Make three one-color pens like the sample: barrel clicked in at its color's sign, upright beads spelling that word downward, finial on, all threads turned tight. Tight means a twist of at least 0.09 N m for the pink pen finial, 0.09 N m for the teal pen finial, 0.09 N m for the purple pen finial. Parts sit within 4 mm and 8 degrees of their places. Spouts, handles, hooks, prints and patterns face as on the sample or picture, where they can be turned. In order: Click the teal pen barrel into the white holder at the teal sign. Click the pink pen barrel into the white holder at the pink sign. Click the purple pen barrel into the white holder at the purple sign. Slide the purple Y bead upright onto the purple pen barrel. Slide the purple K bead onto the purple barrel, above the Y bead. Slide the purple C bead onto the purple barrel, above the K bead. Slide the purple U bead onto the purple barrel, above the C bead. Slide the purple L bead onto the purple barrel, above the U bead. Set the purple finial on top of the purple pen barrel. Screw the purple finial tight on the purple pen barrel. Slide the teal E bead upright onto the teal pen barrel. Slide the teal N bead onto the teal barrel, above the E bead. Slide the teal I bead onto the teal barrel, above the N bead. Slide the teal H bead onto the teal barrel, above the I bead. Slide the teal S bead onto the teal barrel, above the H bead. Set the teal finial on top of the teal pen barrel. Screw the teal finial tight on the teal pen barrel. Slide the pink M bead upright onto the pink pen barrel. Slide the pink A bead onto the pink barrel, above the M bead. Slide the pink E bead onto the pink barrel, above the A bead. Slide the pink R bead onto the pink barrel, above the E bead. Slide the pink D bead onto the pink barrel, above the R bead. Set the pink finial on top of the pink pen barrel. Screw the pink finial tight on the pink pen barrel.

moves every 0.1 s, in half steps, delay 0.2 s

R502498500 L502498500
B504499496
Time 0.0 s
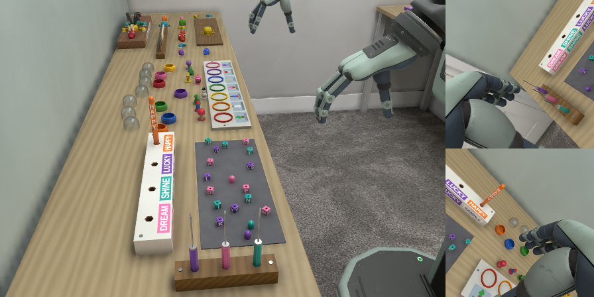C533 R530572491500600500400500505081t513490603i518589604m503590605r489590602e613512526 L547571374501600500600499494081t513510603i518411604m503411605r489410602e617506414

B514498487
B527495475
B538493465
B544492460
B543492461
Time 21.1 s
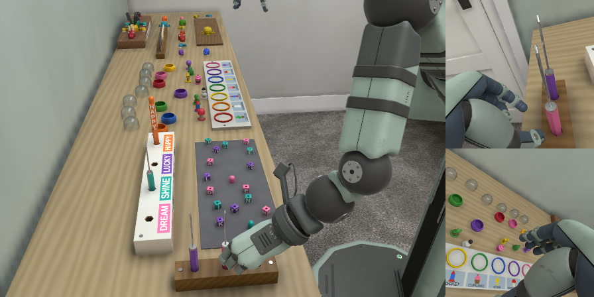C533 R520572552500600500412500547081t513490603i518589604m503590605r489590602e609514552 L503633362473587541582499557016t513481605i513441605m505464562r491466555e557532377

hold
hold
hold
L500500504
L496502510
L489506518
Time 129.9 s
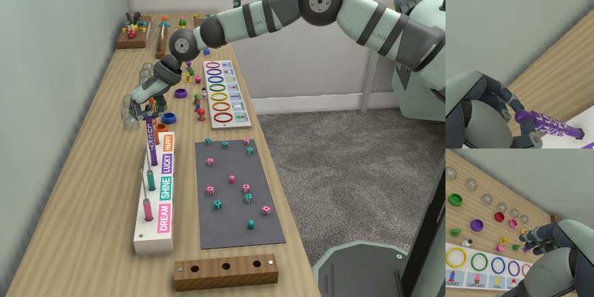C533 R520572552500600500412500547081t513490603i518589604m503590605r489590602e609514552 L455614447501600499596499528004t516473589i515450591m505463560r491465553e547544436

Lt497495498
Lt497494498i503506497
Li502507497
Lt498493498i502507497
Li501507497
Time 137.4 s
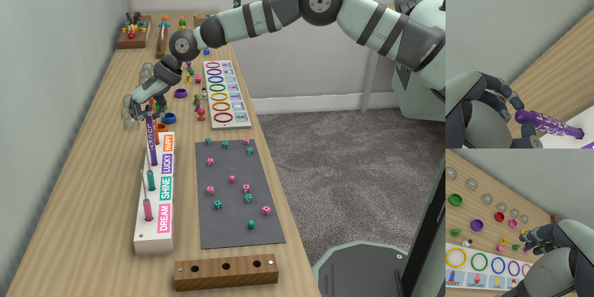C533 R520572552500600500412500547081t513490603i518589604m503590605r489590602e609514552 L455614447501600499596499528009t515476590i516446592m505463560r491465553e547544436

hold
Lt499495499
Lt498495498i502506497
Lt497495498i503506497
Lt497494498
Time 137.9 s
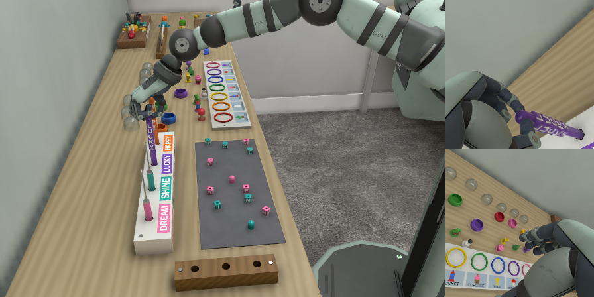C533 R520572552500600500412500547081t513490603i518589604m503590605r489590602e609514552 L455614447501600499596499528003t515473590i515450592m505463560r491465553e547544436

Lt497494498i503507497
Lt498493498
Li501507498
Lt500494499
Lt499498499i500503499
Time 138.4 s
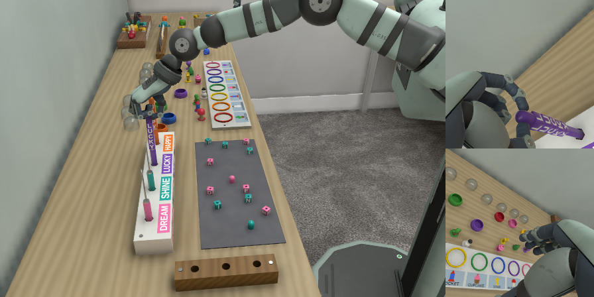C533 R520572552500600500412500547081t513490603i518589604m503590605r489590602e609514552 L455614447501600499596499528001t509471590i521452592m505463560r491465553e547544437

Lt497502500i502499500
Lt496503500i503497500
Lt499503500i502496500
Lt503503500i497495500
Lt508503500i494495500
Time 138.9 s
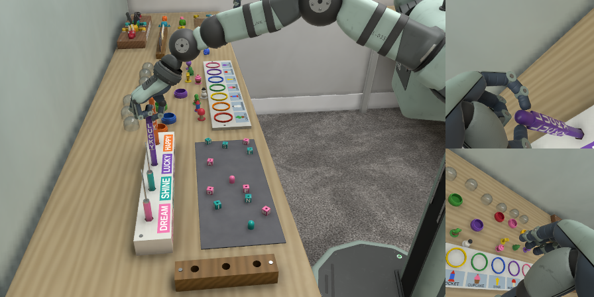C533 R520572552500600500412500547081t513490603i518589604m503590605r489590602e609514552 L455614447501600499596499528003t505473590i524451592m505463560r491465553e547544437

Lt509503500i492497500
Lt499500500i501500500
Lt501501500i498499500m500501502r500501501
Lt502501500i497498500r500501502
hold
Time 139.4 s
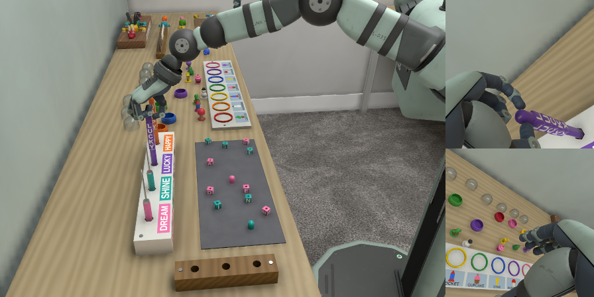C533 R520572552500600500412500547081t513490603i518589604m503590605r489590602e609514552 L455614447501600499596499528008t511476590i520447592m505463560r491465553e547544436

L502500498m500500501
L502504498i498499499
L504506498
Li499500500
hold
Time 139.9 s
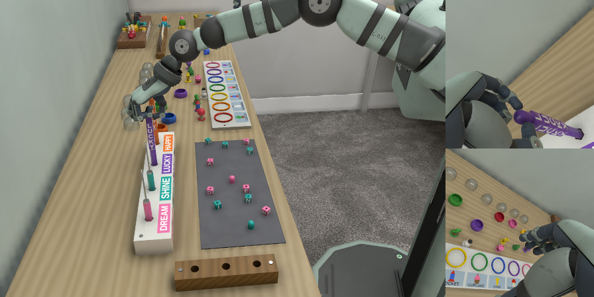C533 R520572552500600500412500547081t513490603i518589604m503590605r489590602e609514552 L455615447501600499596499528010t514477590i515444591m505464562r491466555e546544436

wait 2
Lt500496500i501504500
Lt500495500i501505500
Li501505500
Li500505500
Lt500503500i500501500
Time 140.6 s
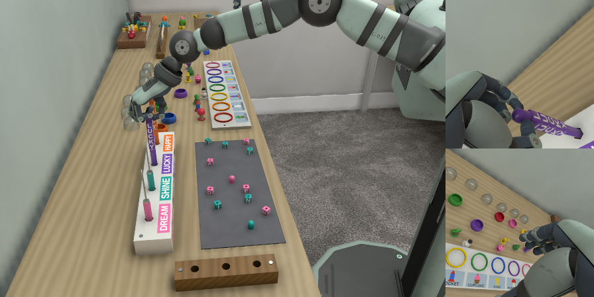C533 R520572552500600500412500547081t513490603i518589604m503590605r489590602e609514552 L455615447501600499596499528005t515474590i515448592m505464562r491466555e546544437

Lt500500499i500503498m500500499r500500499
Lt501498498i501503497m500500497r500500497
Li501504498
Lt501497499m500500497
Lt500497499m500500497r500500498
Li500504499r500500498
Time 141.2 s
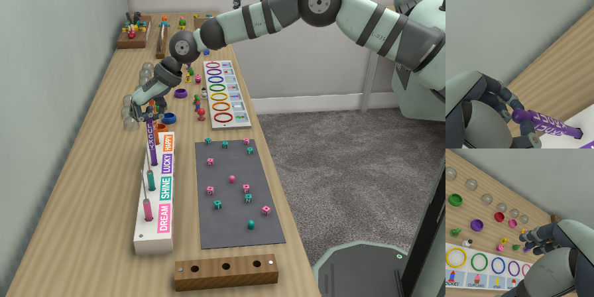C533 R520572552500600500412500547081t513490603i518589604m503590605r489590602e609514552 L455615447501600499596499528004t515474590i516450591m505464560r491466553e546544437

Lm500500497r500500498
Lr500500498
hold
Lm500499498r500499498
hold
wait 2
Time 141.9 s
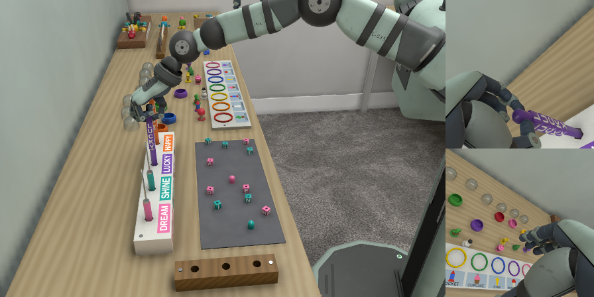C533 R520572552500600500412500547081t513490603i518589604m503590605r489590602e609514552 L455615447501600499596499528005t515474590i515450592m505463554r491465549e546544437

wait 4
Li500503499m500500501r500500501
Lt500501500i500497500m500500502
Lt500503500i500495500r500500502
Lt501503500m500500502r500501502
Lm500500502r500501502
Lm500500502r500500502
Lt501500500m500500502r500500502
Lt501498500i500503500
Lt500496499i500506499
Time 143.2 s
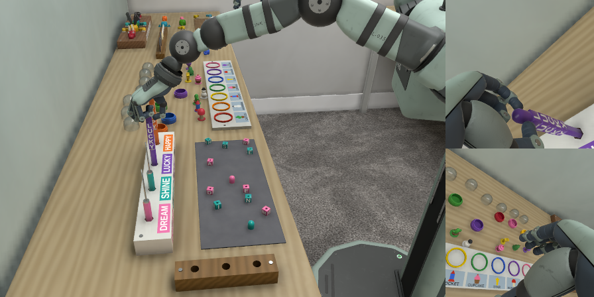C533 R520572552500600500412500547081t513490603i518589604m503590605r489590602e609514552 L455615447501600499596499528010t516476590i515445592m505463558r491466552e546544437

Lt500493498i501509498m500500501
Lt498493498i501508498r500500501
hold
Lt498495499
Lt498495498i502506497
Lt497495498i503506497
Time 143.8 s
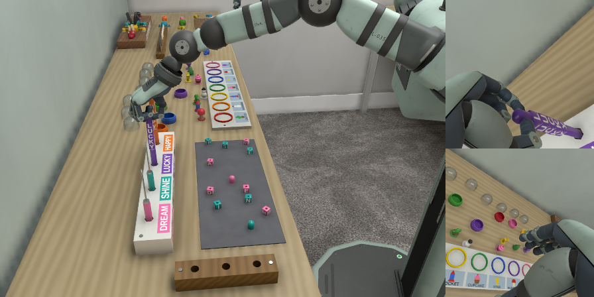C533 R520572552500600500412500547081t513490603i518589604m503590605r489590602e609514552 L455615447501600499596499528004t515473590i515450592m505463559r491466553e546544437

Lt497494498m500500501
Lt497493498i503507497
Lt498493498
L502498496i501507498
Lt497499500i502502500
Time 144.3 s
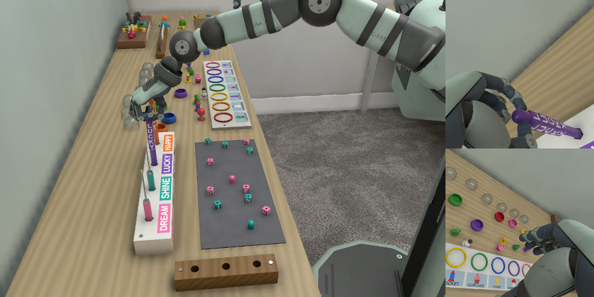C533 R520572552500600500412500547081t513490603i518589604m503590605r489590602e609514552 L455615447501600499596499528003t511472590i519451592m505463560r491466553e546544437

Lt496502500i503499500
Lt495503500i503497500
Lt499503500i502496500
Lt504503500i497495500
Lt509503500i492495500
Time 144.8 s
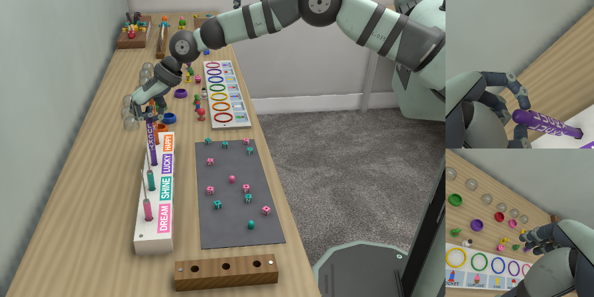C533 R520572552500600500412500547081t513490603i518589604m503590605r489590602e609514552 L455615447501600499596499528003t505472590i524451592m505463560r491466553e546544437

Lt510503500i490497500
Lt507501500i493500500
Lt504497499i498504499
Lt501494498i500508498
Lt500493498i501509498
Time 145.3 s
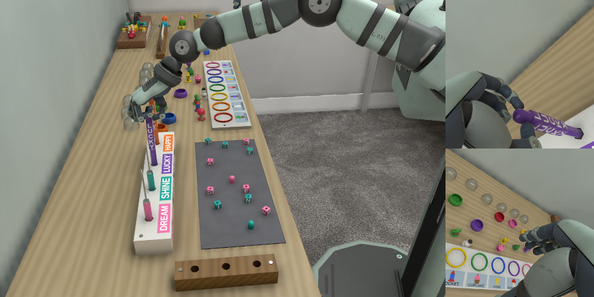C533 R520572552500600500412500547081t513490603i518589604m503590605r489590602e609514552 L455615447501600499596499528009t514476590i515446592m505463560r491466553e546544436

Lt499494499
Lt498495499
Li502505497
Lt498494498
Lt497494498i503506498
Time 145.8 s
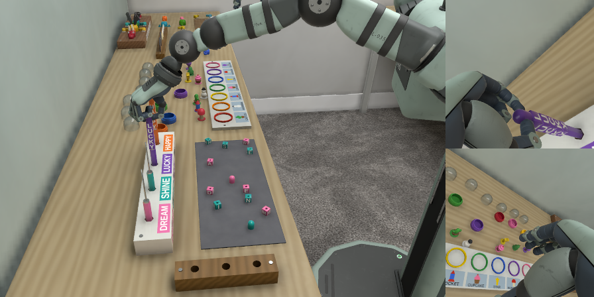C533 R520572552500600500412500547081t513490603i518589604m503590605r489590602e609514552 L455615447501600499596499528004t515473590i515450592m505463560r491466553e546544436

Lt497493498i503506498
hold
Lt499493498i501507498
hold
Lt497500500i503500500
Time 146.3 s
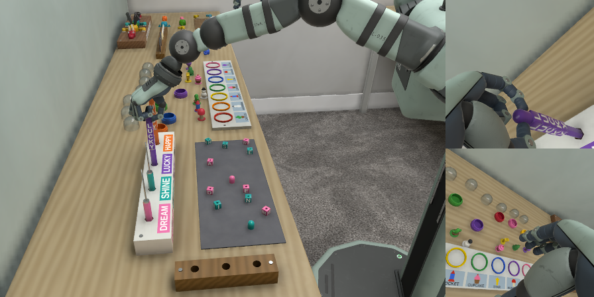C533 R520572552500600500412500547081t513490603i518589604m503590605r489590602e609514552 L455615447501600499596499528002t509472590i520452592m505463560r491466553e546544437

Lt496502499i504497499
Lt497503499i503496499
Lt501503500i499495500
Lt507504500i494495500
Lt510503500i490496500
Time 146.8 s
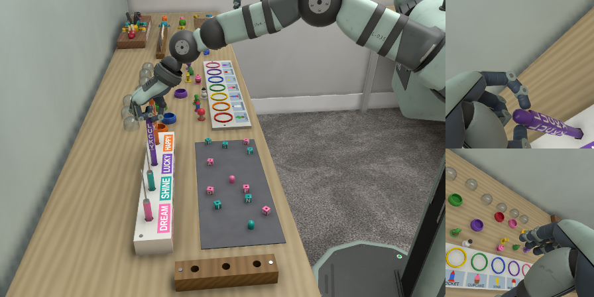C533 R520572552500600500412500547081t513490603i518589604m503590605r489590602e609514552 L455615447501600499596499528003t505472590i524451591m505463560r491466553e546544437

Lt509502500i492499500
Lt505499500i496502500
Lt502495499i500506499
Lt501493498i501508498
Lt499494498i501507498
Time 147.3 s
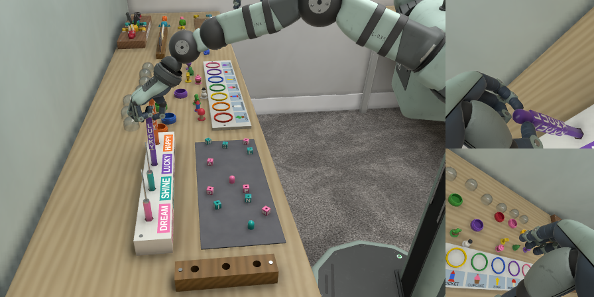C533 R520572552500600500412500547081t513490603i518589604m503590605r489590602e609514552 L455615447501600499596499528009t515476590i515446592m505463560r491466553e546544436

hold
Lt498495498i501505498
Lt498495498i502505498
Lt497494498i503506498
Lt497494498
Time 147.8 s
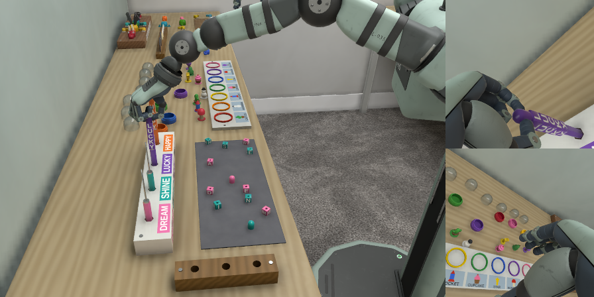C533 R520572552500600500412500547081t513490603i518589604m503590605r489590602e609514552 L455615447501600499596499528004t514473590i515450591m505463560r491466553e546544436

Lt497493498i502506498
Li501507498
Lt499493498
Lt497499500i502501500
Lt496502500i503498500
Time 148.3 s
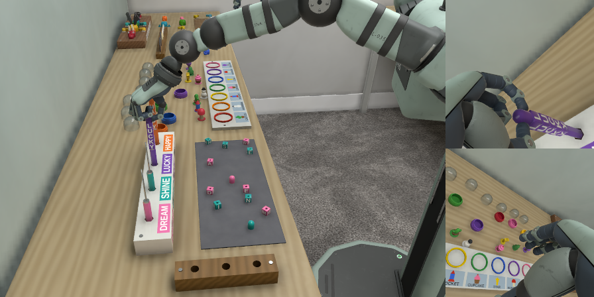C533 R520572552500600500412500547081t513490603i518589604m503590605r489590602e609514552 L455615447501600499596499528002t509472590i520452592m505463560r491466553e546544437

Li503496500
Lt500503500i501496500
Lt505503500i496495500
Lt509503500i492496500
Lt510502500i491497500
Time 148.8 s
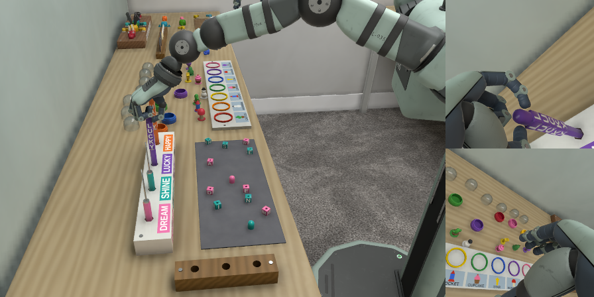C533 R520572552500600500412500547081t513490603i518589604m503590605r489590602e609514552 L455615447501600499596499528004t505473590i524450592m505463560r491466553e546544437

Lt507500499i495501499
Lt503497499i498505499
Lt501494498i501508498
Lt499493499i501508498
hold
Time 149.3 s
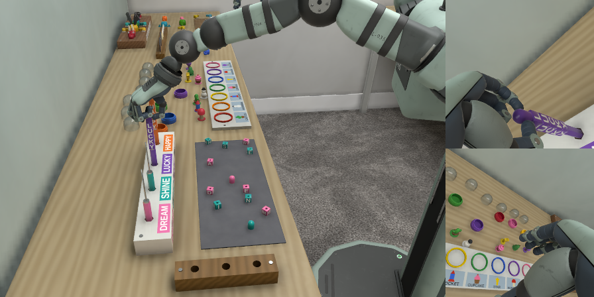C533 R520572552500600500412500547081t513490603i518589604m503590605r489590602e609514552 L455615447501600499596499528007t516475590i515447592m505463560r491466553e546544436

Lt498495499
Lt498495498i502505498
Lt497495498
Lt497494498i503506498
Lt497493498
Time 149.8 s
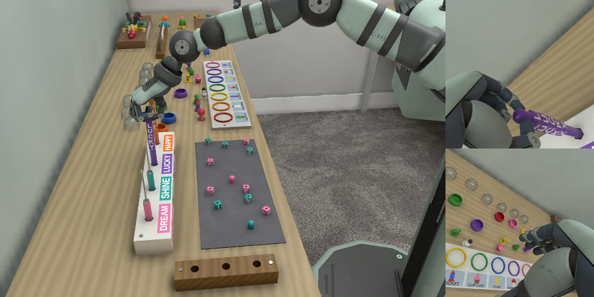C533 R520572552500600500412500547081t513490603i518589604m503590605r489590602e609514552 L455615447501600499596499528004t514473590i516450592m505463560r491466553e546544437

Lt498493498i502507498
Lt499493498
Lt497499500i502502500
Lt497501500i503499500
Lt496502500i503497500
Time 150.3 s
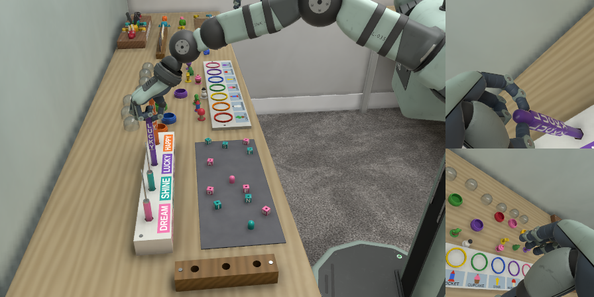C533 R520572552500600500412500547081t513490603i518589604m503590605r489590602e609514552 L455615447501600499596499528001t509471590i521452592m505463560r491466553e546544437

Lt498503499i502496499
Lt503503499i498495499
Lt508503500i493495500
Lt510503500i490496500
Lt508501500i493499500
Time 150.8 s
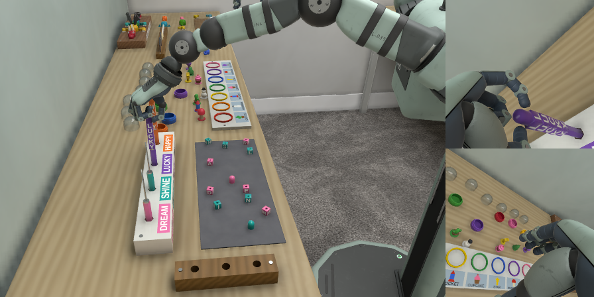C533 R520572552500600500412500547081t513490603i518589604m503590605r489590602e609514552 L455615447501600499596499528005t505474590i524449592m505463560r491466553e546544436

Lt504498499i496503499
Lt502495499i500507499
Lt500493498i501509498
Lt499494499
Lt498495499
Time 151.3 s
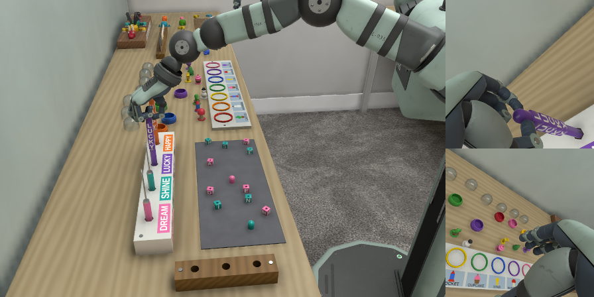C533 R520572552500600500412500547081t513490603i518589604m503590605r489590602e609514552 L455615447501600499596499528006t516474589i515448591m505463560r491466553e546544436

Li502505498
Lt497495498
Lt497494498i503506498
Lt497494498
Lt497493498i502507498
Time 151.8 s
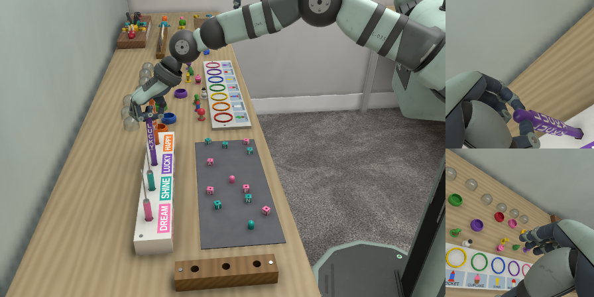C533 R520572552500600500412500547081t513490603i518589604m503590605r489590602e609514552 L455615447501600499596499528004t514473590i516450592m505463560r491466553e546544437

Li501507497
Lt499493498
Lt498500500i503501500
Lt496502500i503498500
Lt497503500i504497500
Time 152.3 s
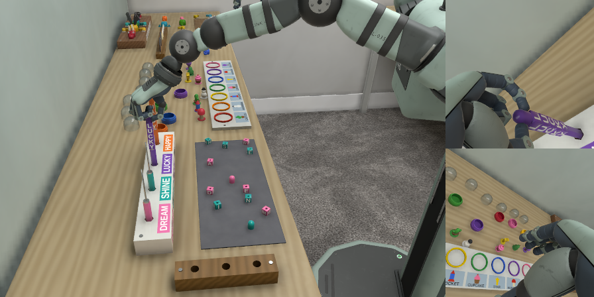C533 R520572552500600500412500547081t513490603i518589604m503590605r489590602e609514552 L455615447501600499596499528001t508471590i521452592m505463560r491466553e546544437

Lt500503500i500495500
Lt506503500i495495500
Lt510503500i491496500
Lt510502500i492497500
Lt506500499i495501499
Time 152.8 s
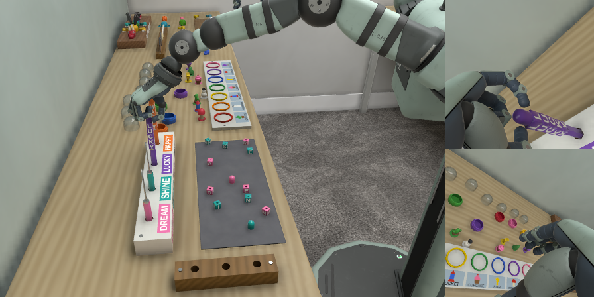C533 R520572552500600500412500547081t513490603i518589604m503590605r489590602e609514552 L455615447501600499596499528006t506474590i523448592m505463560r491466553e546544436

Lt502496499i498506499
Lt500493498i500509498
Lt499493499i501508498
hold
Lt498495499
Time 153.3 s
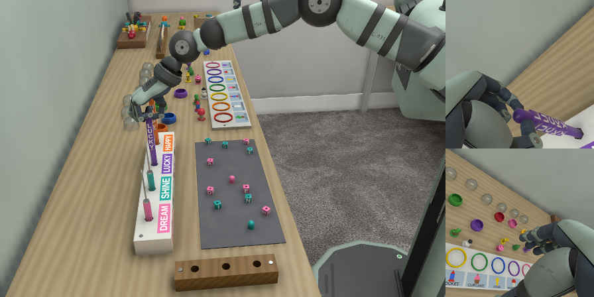C533 R520572552500600500412500547081t513490603i518589604m503590605r489590602e609514552 L455615447501600499596499528005t515474589i515450591m505463560r491466553e546544436

Lt498495498i502505498
Lt497495498i503506498
Lt497494498
Lt497493498i503507497
Lt498493498
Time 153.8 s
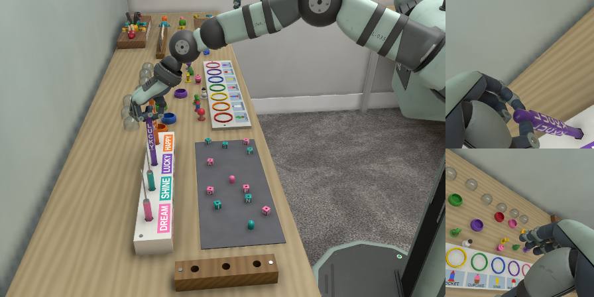C533 R520572552500600500412500547081t513490603i518589604m503590605r489590602e609514552 L455615447501600499596499528004t513473590i517450592m505463560r491466553e546544437

Lt499493498i501507497
Lt498499500i502502500
Lt497501500i503499500
Lt496503500i503497500
Lt498503500i501496500
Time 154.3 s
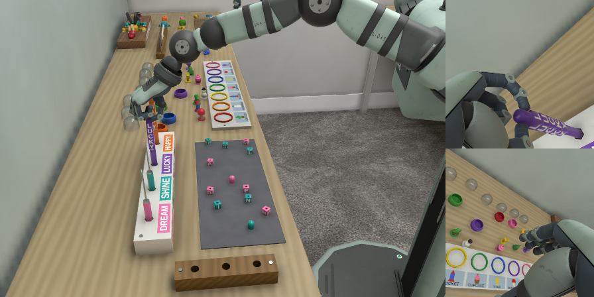C533 R520572552500600500412500547081t513490603i518589604m503590605r489590602e609514552 L455615447501600499596499528001t508471590i522453592m505463560r491466553e546544437

Lt504503500i497495500
Lt509503500i492495500
Lt511503500i491497500
Lt507501499i493500499
Lt503498499i497504499
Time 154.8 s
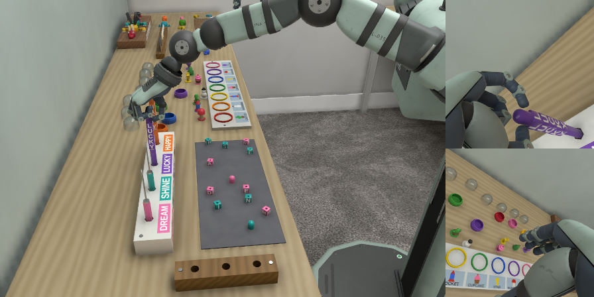C533 R520572552500600500412500547081t513490603i518589604m503590605r489590602e609514552 L455615447501600499596499528007t509475590i521447592m505463560r491466553e546544437

Lt501494498i500508498
Lt500493498i501508498
Lt499494499
Lt498495499i501505498
Lt498495499i502505498
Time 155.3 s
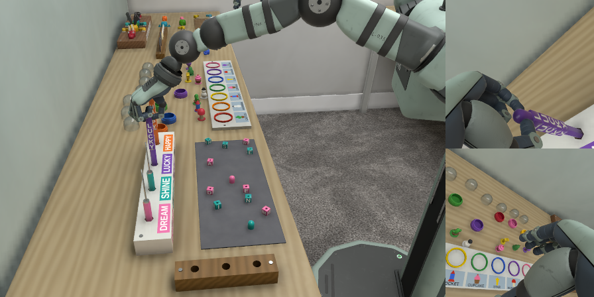C533 R520572552500600500412500547081t513490603i518589604m503590605r489590602e609514552 L455615447501600499596499528004t516474589i515450591m505463560r491466553e546544436

Lt497495498
Lt497494498i503506498
Lt497493498i503507498
hold
Lt499493498
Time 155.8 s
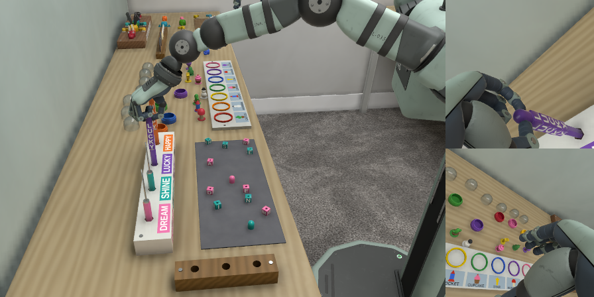C533 R520572552500600500412500547081t513490603i518589604m503590605r489590602e609514552 L455615447501600499596499528004t512473590i517450592m505463560r491466553e546544437

Lt500493498i500507497
Lt497500500i503500500
Lt496502500i504497500
Lt497503500i502496500
Lt501503500i498495500
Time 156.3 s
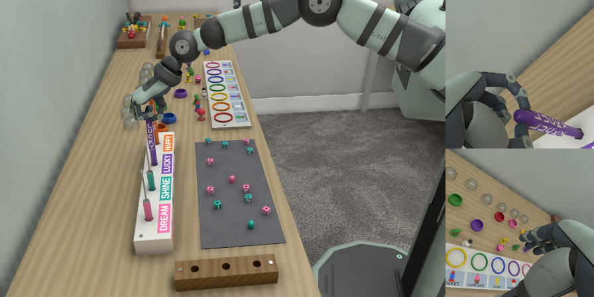C533 R520572552500600500412500547081t513490603i518589604m503590605r489590602e609514552 L455615447501600499596499528000t507471590i523453592m505463560r491466553e546544437

Lt507504500i494495500
Lt510503500i490496500
Lt509502500i492499500
Lt505499499i496503499
Lt502496499i500507499
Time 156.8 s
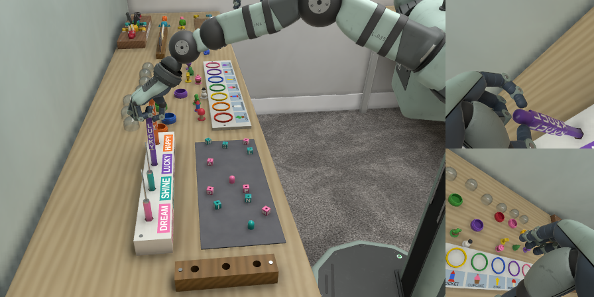C533 R520572552500600500412500547081t513490603i518589604m503590605r489590602e609514552 L455615447501600499596499528009t511475590i519446592m505463560r491466553e546544437

Lt500493498i501509498
Lt499494499
hold
Lt498495498
Lt498494498i502506497
Lt497494498i503506497
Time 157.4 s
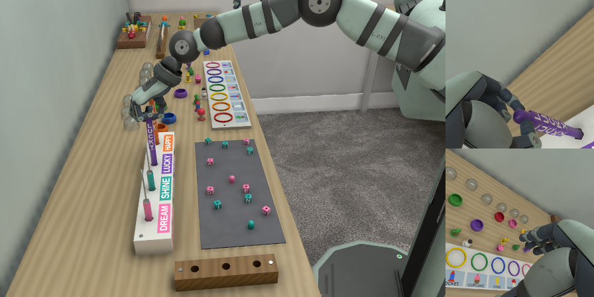C533 R520572552500600500412500547081t513490603i518589604m503590605r489590602e609514552 L455615447501600499596499528004t515473590i515450592m505463560r491466553e546544436

Li503506497
Lt497493498i503507497
Lt498493498
Lt499493498
Lt498499500i502501500
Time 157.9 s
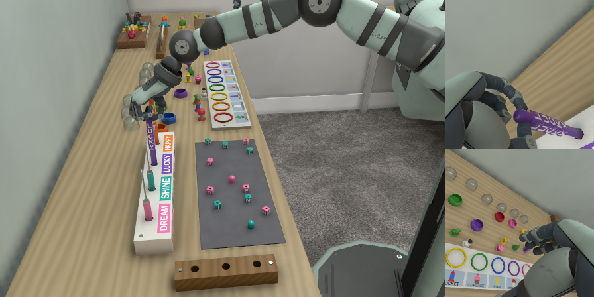C533 R520572552500600500412500547081t513490603i518589604m503590605r489590602e609514552 L455615447501600499596499528003t510472590i519451592m505463560r491466553e546544437

Lt497502500i504498500
Lt497503500i504497500
Lt500503500i501496500
Lt505503500i496495500
Lt509503500i491496500
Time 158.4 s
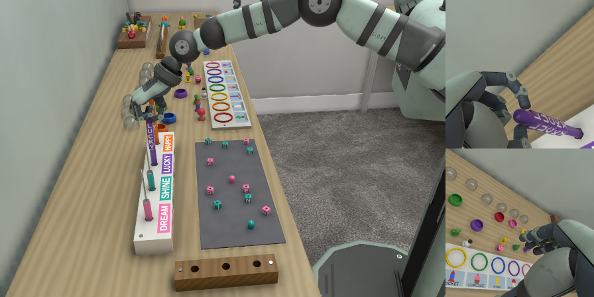C533 R520572552500600500412500547081t513490603i518589604m503590605r489590602e609514552 L455615447501600499596499528003t505472590i524451592m505463560r491466553e546544437

Lt510503500i491497500
Lt507500500i494501500
Lt503497499i498505499
Lt500493498i500508498
Lt499493498i501508498
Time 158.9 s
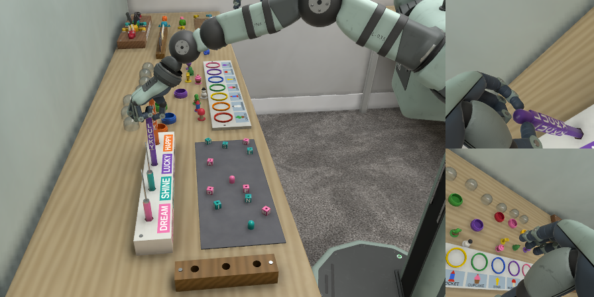C533 R520572552500600500412500547081t513490603i518589604m503590605r489590602e609514552 L455615447501600499596499528009t515476590i516446592m505463560r491466553e546544436

hold
Lt498495499
Li502506498
Lt497495498
Lt497494498i503506498
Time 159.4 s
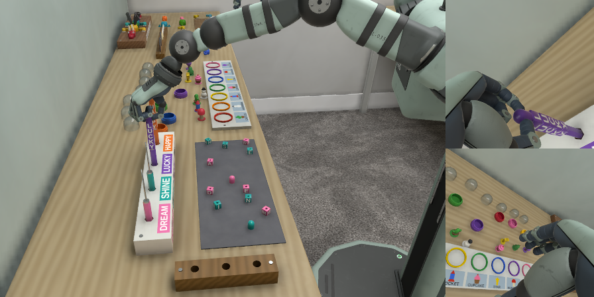C533 R520572552500600500412500547081t513490603i518589604m503590605r489590602e609514552 L455615447501600499596499528004t514473590i515450592m505463560r491466553e546544437

Li503507497
Lt498493498
Lt499493498i501507497
Lt497498500i502502500
Lt497501500i503499500
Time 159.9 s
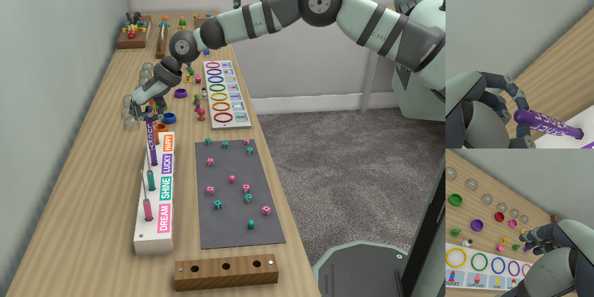C533 R520572552500600500412500547081t513490603i518589604m503590605r489590602e609514552 L455615447501600499596499528002t509472590i521452592m505463560r491466553e546544437

Lt496503500i503497500
Lt498503500i501496500
Lt503503500i498495500
Lt508503500i493495500
Lt511503500i491496500
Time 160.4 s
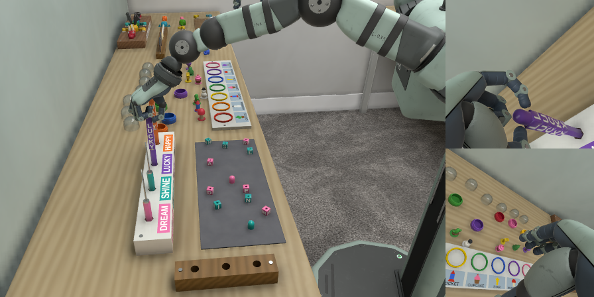C533 R520572552500600500412500547081t513490603i518589604m503590605r489590602e609514552 L455615447501600499596499528005t505474590i524450592m505463560r491466553e546544437

Lt508501499i493499499
Lt504498499i496503499
Lt501495499i499507499
Lt500493498i501509498
Lt499494499
